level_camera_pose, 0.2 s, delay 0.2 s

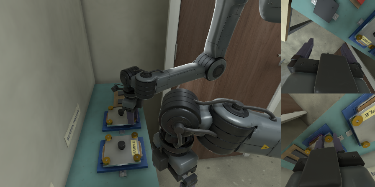R -37 466 538, 0 100 0, -34 0 -94, 33. L 70 388 224, 0 100 0, -47 0 88, 94. Base. Camera 517, 0 53 85, 100 1 0
R491617384500600500466500406033 L518597306500600500453500588094 B500500500

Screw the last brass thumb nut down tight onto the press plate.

R491617384500600500506500400033 L517597306
